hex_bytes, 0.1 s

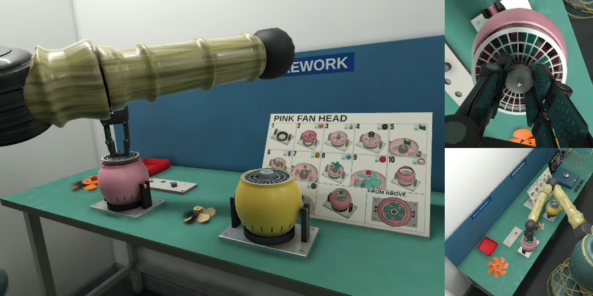R -334 176 880, 0 100 1, -97 0 -25, 28. Base. Camera 366, -1 21 98, 100 7 0

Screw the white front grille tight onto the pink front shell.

800800800800800800DB5800800800
